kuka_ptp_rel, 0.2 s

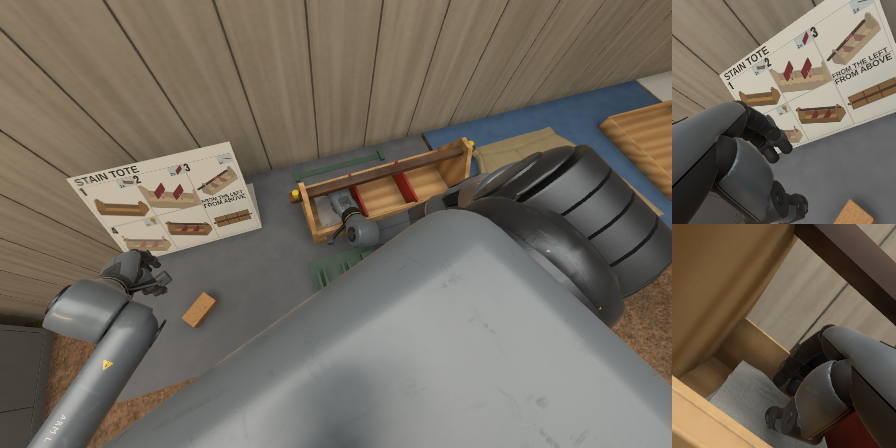R joints 15 39 -76 52 -70 -54 156, 507 -311 42, 56 -14 -81, 79 -18 58, 22, tips 17 28 123, 25 66 125, 6 66 124, -13 40 67. L joints 0 54 -42 126 5 -64 62, 458 194 257, 1 -1 -100, -100 0 -1, 46, tips 17 -16 123, 26 -78 125, 6 -78 124, -13 -40 66. Torso joints 914. Base. Head -36 64. Camera 100 -36 847, 35 -26 -90, -58 -81 0

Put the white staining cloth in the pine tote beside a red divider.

R: PTP_REL {A1 -0.79, A2 0.39, A3 0.07, A4 1.13, A5 -0.83, A6 -2.20, A7 -0.13}
R: GRIP(12.0)
R: SET_thumb({thumb_x 0.0, thumb_y 9.5, thumb_z -2.1})
R: SET_index({index_x -0.1, index_y -3.9, index_z -1.1})
R: SET_middle({middle_x 0.0, middle_y -4.4, middle_z -0.8})
R: SET_ring({ring_x 0.2, ring_y -0.3, ring_z -3.1})
L: PTP_REL {A1 -0.07, A2 0.03, A3 0.01, A4 0.07, A5 -0.05, A6 0.00, A7 0.03}
L: GRIP(46.4)
